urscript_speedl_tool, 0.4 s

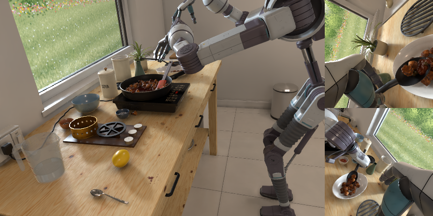R 139 247 1889, 1 100 0, -96 1 -28, 119, tips 21 -14 152, 30 130 154, 6 130 155. L -62 434 1683, -46 84 -28, 51 -1 -86, 13, tips 21 -39 153, 30 -71 155, 6 -73 154. Base. Camera 1461, -4 43 90, 100 10 0

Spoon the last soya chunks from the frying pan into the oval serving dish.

speedl(in_tool([0.000, 0.000, 0.000, 0.00, 0.00, 0.00]), a=5) # right
rq_move(0) # right
set_thumb([0.000, 0.000, 0.000]) # right
set_index([0.000, 0.000, 0.000]) # right
set_middle([0.000, 0.000, 0.000]) # right
speedl(in_tool([0.039, 0.006, -0.072, 0.02, -0.99, -0.02]), a=5) # left
rq_move(255) # left
set_thumb([0.000, 0.000, 0.000]) # left
set_index([0.000, 0.000, 0.000]) # left
set_middle([0.000, 0.000, 0.000]) # left
set_base([0.000, 0.000, 0.000])
